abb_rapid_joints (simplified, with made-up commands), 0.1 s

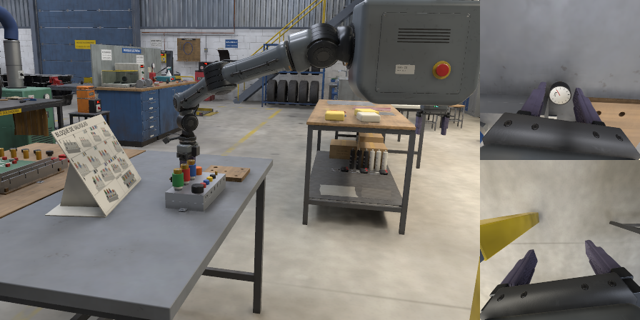R joints 102 44 -115 94 -73 8 139, 518 -289 205, 0 0 -100, 0 100 0, 94. L joints 33 70 -47 47 -70 -5 -47, 357 703 37, 0 0 -100, 95 -30 0, 54. Torso joints 525. Base. Camera -1269 420 485, 97 5 -23, 5 -100 2
T_ROB_R: MoveAbsJ [101.9,43.6,-114.9,93.5,-72.9,7.6,139.2], v10, fine, tool0;
T_ROB_R: g_MoveTo 94.0;
T_ROB_L: MoveAbsJ [33.4,69.6,-47.1,47.4,-69.8,-4.5,-47.4], v10, fine, tool0;
T_ROB_L: g_MoveTo 53.5;
Set_torso [525.3];
Set_base [0.0,0.0,0.0];

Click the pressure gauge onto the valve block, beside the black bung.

T_ROB_L: g_MoveTo 27.5;
Set_base [-0.2,0.0,0.0];
